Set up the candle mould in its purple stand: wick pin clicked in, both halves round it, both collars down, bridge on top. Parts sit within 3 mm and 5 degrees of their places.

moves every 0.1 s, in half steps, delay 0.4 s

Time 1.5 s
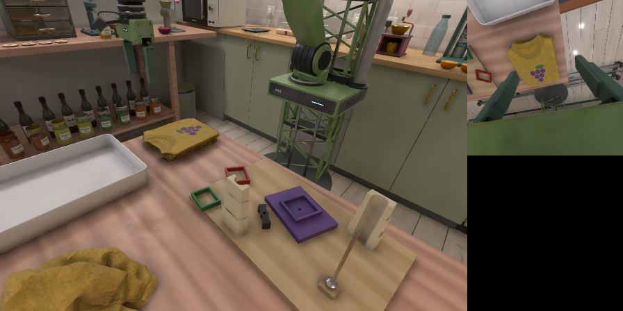C533 R436551429500600500429500570104e507413480

hold
B500503500
B500509500
B500519500
B500529500
B500537500
B500544500
B500551500
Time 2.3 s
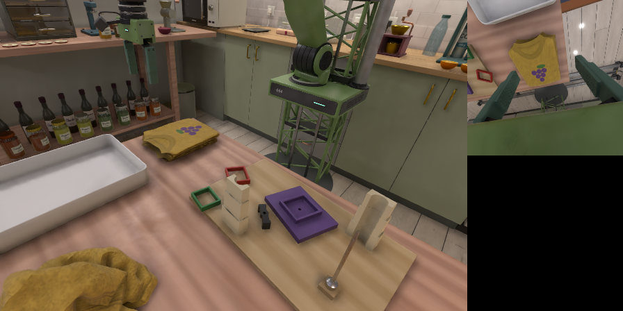C533 R439551426500600500429500570104e510413478

B500556500
B499560499
B499562499
B500563500
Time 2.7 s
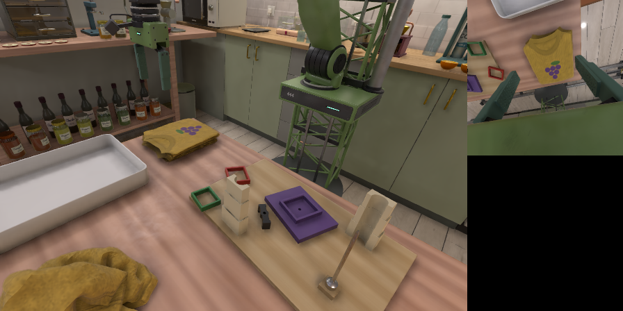C533 R455551410500600500429500570104e524413464

B500562500
B500560500
B500557500
B500552500
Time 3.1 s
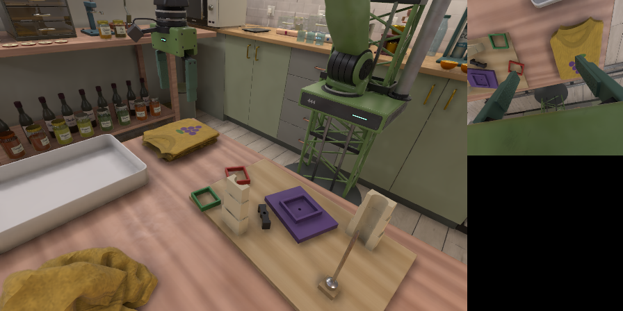C533 R472551393500600500429500571104e543413445

B500547500
B499540500
B499532500
B501523500
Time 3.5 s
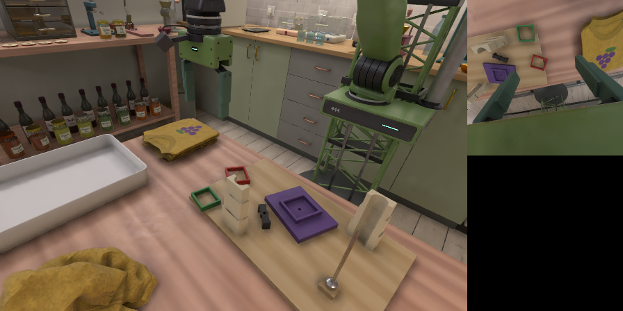C533 R490551375500600500429500571104e561413427

B501513499
hold
hold
hold
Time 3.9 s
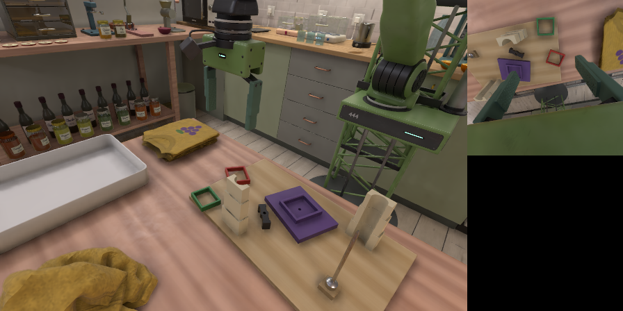C533 R500551365500600500429500571104e572413416

hold
R503500498
R516504478500502500500
R533506454500504500500
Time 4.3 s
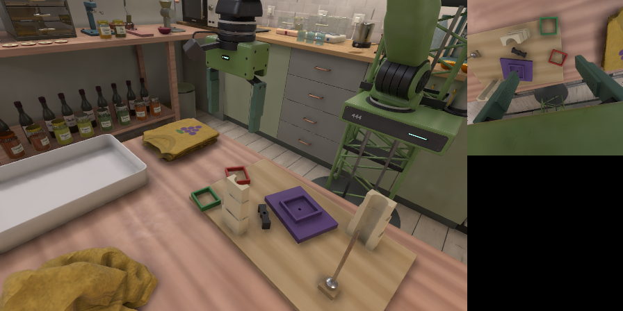C533 R501551364500600500429500571104e572413416

R550508434500504500500
R562508419500506500500
R566508411500508500500
R566508411500508500500
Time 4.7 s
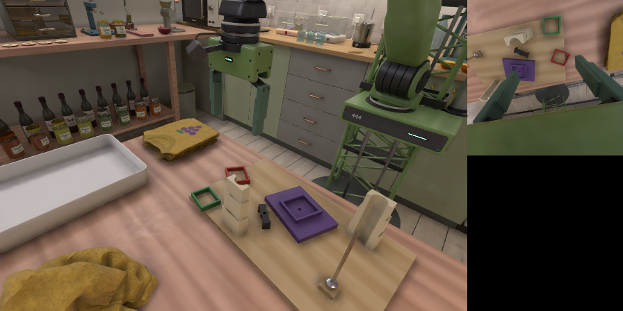C533 R505551359500600500430500572104e574413413

R567506413500508500500
R566508411500506500500
R566512411499506498500
R567514413499508498500
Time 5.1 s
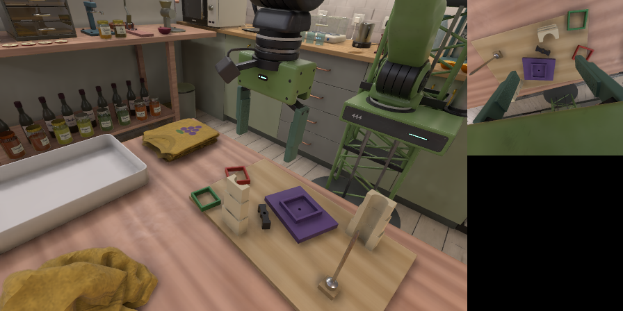C533 R519553340500600500434500575104e581414402

R567516413500508500500
R564520415500506500500
R552520430499506498500
R538512448
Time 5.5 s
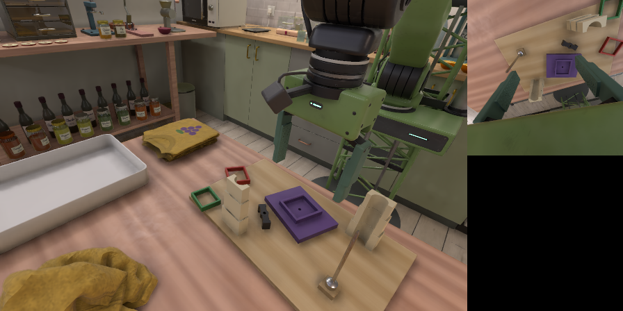C533 R533556321500600500439500579104e588418390

R519506473
R505504491
hold
hold
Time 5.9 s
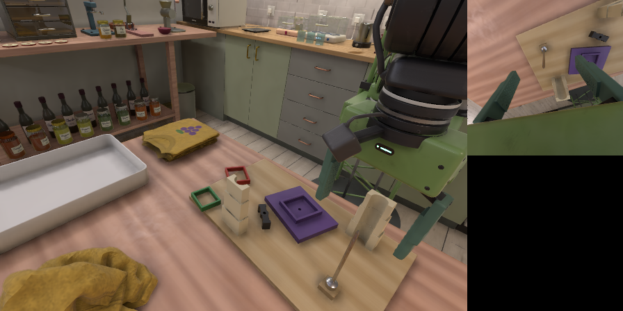C533 R545559305500600501442500582104e593422380

R498528514500500500460
R495556526500500500460
R496574518500500500460
R499578506498500501460
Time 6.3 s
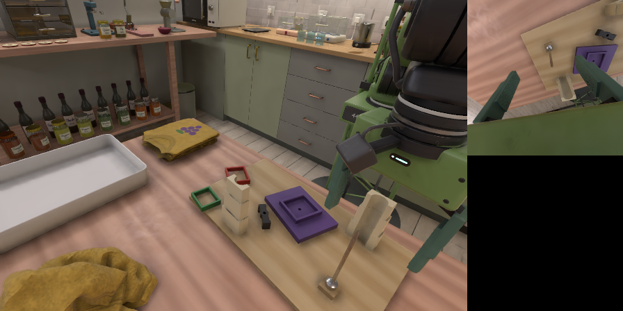C533 R546560304500600500442500582104e593423379

R500574500500500500460
R498560501500500500460
R500538500500500500470
R500520500
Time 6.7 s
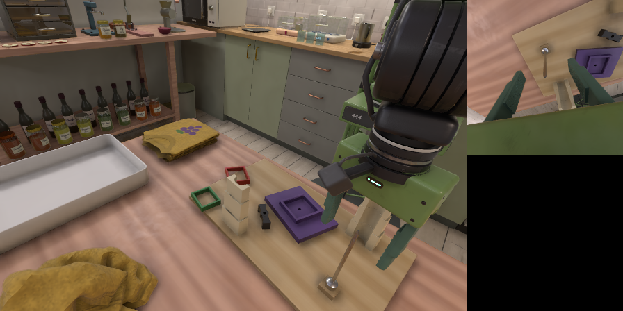C533 R546575308500600500442500582064e589428375

R501508502
hold
R500500500
R500500500500500500480
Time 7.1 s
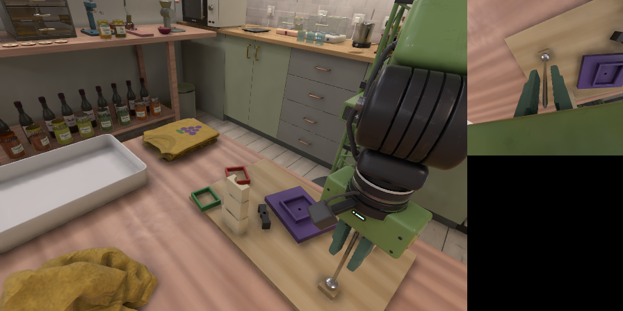C533 R545584308500600500442500582020e586433371

R500502500
hold
hold
hold
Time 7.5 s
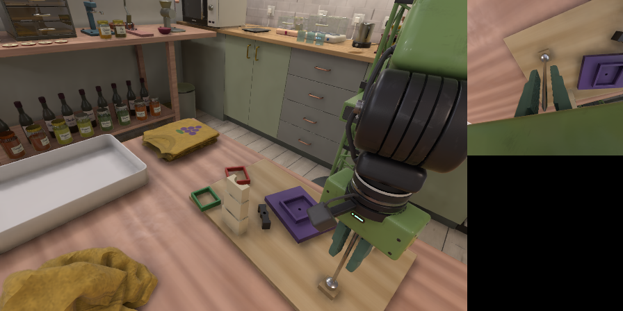C533 R545584308500600500442500582013e586433371

hold
hold
hold
R500478500
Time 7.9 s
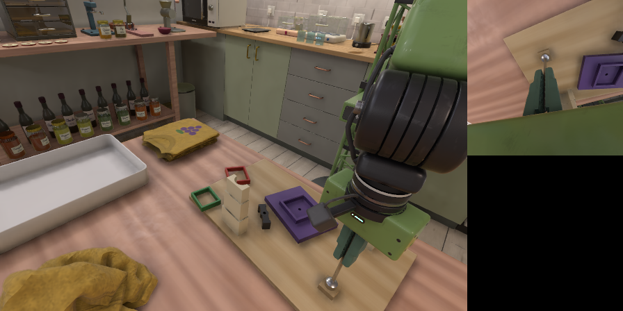C533 R545584308500600500442500582004e586433371

R499456506
R500442526
R497444548
R495456575
R494472593
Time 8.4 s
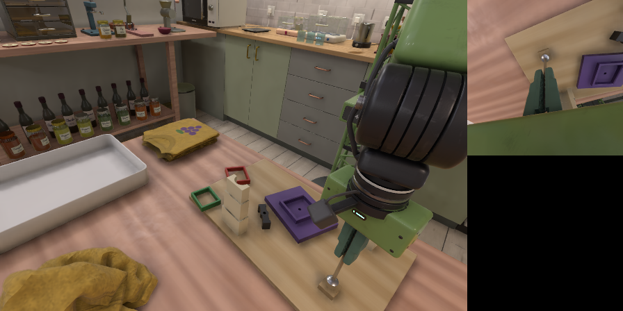C533 R545578309500600500442500582004e588431373

R493490599
R493502602501500502500
R493518599
R495526592
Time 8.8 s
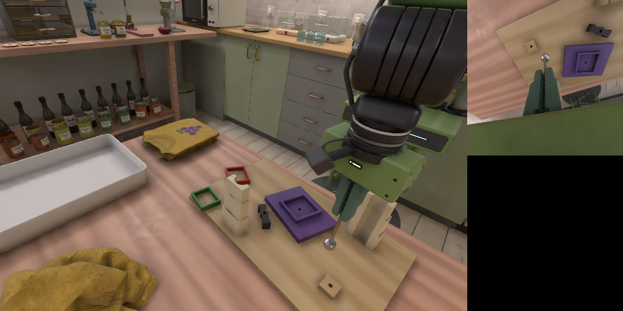C533 R544570326500600500442500582004e589420385

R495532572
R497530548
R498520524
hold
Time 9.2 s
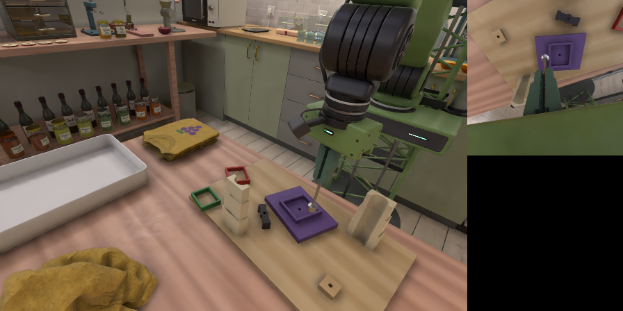C533 R543574345500600500442500582004e586415396

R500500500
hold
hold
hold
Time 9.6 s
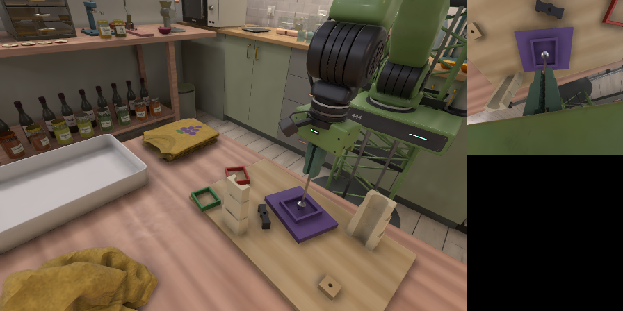C533 R543578352500600500442500582004e584416397

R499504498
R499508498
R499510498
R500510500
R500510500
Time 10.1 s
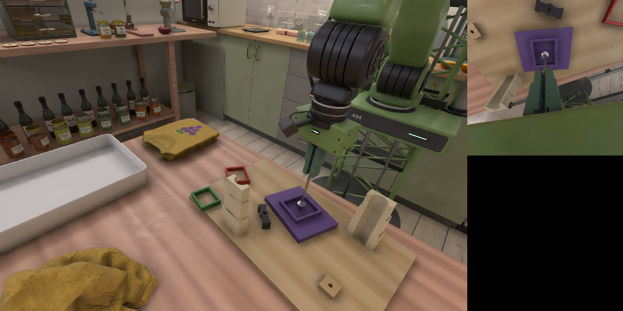C533 R543578352500600500442500582004e583416396

R500510500
R500510500
R500510500
R500512500
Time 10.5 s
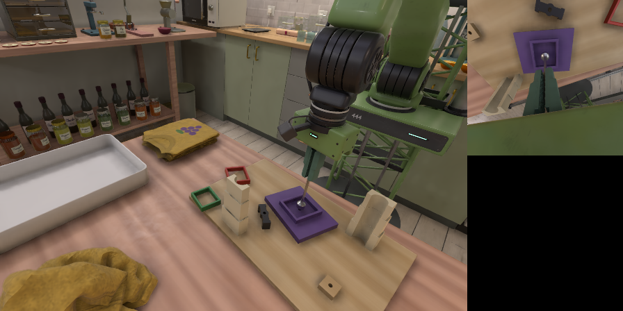C533 R542581352500600500442500582004e582418395

R500512500
hold
R500510500
hold
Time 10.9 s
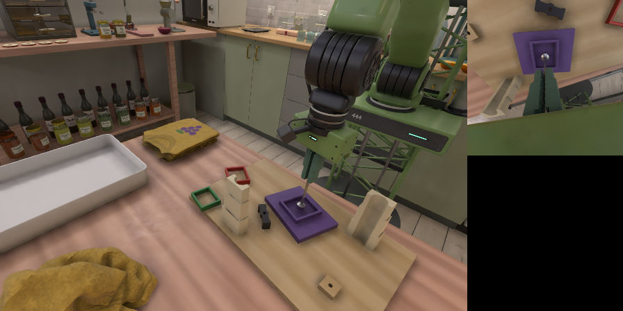C533 R542581352500600500442500582004e582418395

hold
R500504500
R500498500
R500496500
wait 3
R500506500
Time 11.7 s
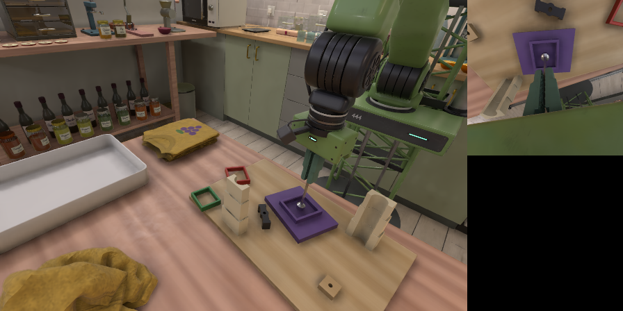C533 R542581352500600500442500582004e582418395

R500514500
R500520500
R500522500
R500524500
R501522502
R500522500
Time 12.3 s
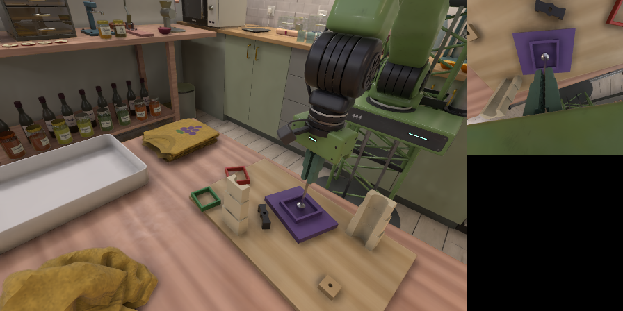C533 R542582352500600500442500582004e581419394

hold
hold
R501506502
R501498502
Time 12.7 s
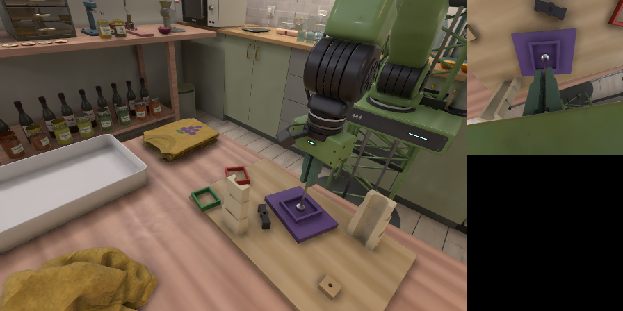C533 R542584352500600500442500582004e580420393

R501496502
hold
hold
R501496502500500500518
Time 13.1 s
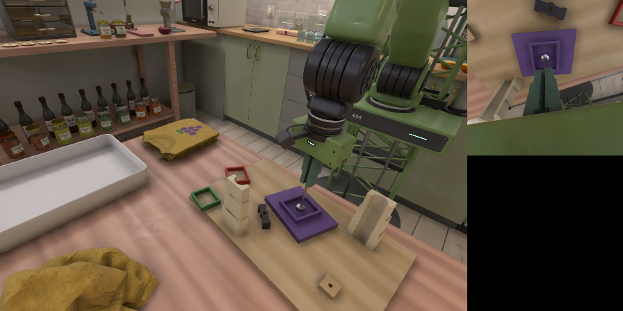C533 R542584352499600500442500582004e581420394

hold
hold
hold
hold
hold
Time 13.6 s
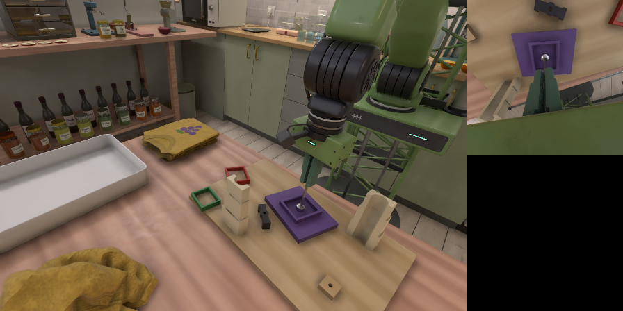C533 R542583352499600500442500582014e581419394

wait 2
R500474500500500500540
R500446500500500500540
R506422498500500500540
R514414495500500500540
R533422490500500500540
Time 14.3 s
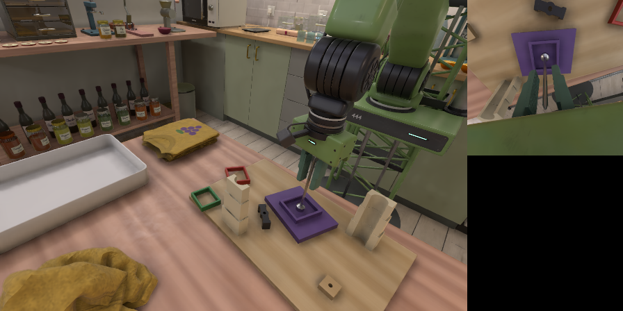C533 R542583352500600500442500582024e582418395

R552442482500500500537
R571472468
R584492455
R581516445500498497500
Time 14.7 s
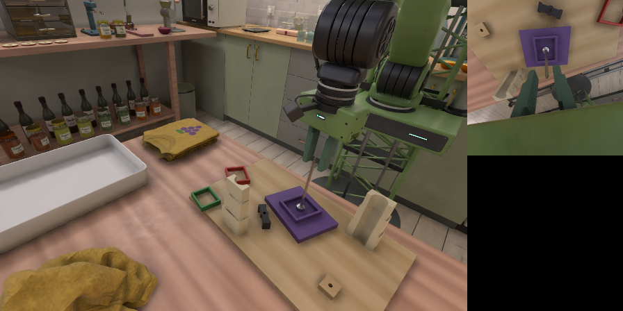C533 R546563351499600500442500582045e592408404

R572532442
R554540456
R536538472
R517522489
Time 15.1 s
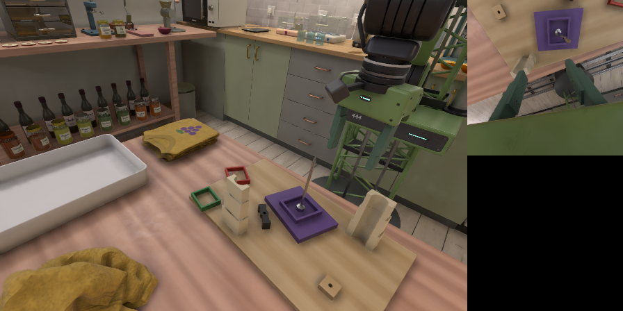C533 R561560343499600500442500582069e603406400

R505508496
hold
hold
R497520500500496500500
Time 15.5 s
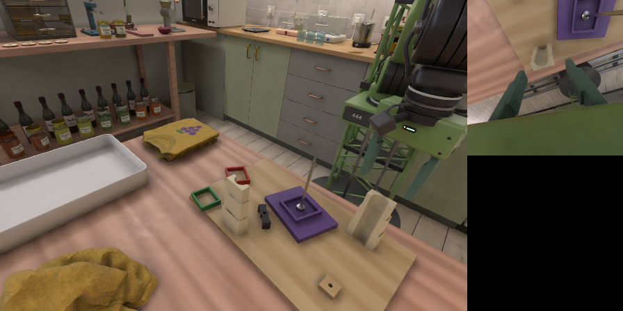C533 R572568335500600500442500581069e605410391

R497540500500494500500
R497548500500496500500
R500544500
R500532500
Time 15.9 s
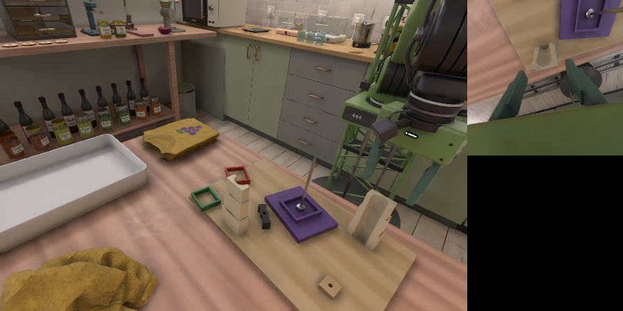C533 R572570335500600500441500580069e604411390

R500520500500500500460
R500508500500500500460
R499504498500500500460
R500502500500500500460
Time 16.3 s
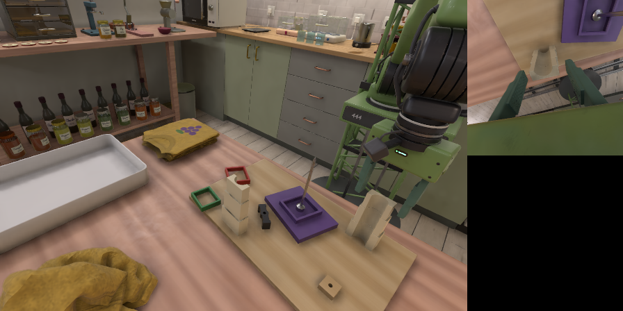C533 R571579334500600500439500579069e601416384

R500500500500500500460
R500500500500500500490
R500500500500500500490
R500500500500500500490
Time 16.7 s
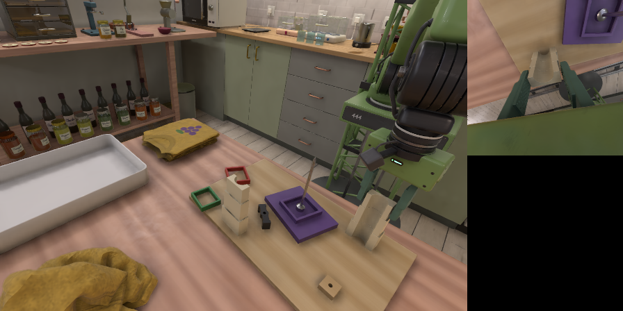C533 R571581334500600500439500579046e600417383

hold
hold
R496480505500484500500
R492458516500466500500
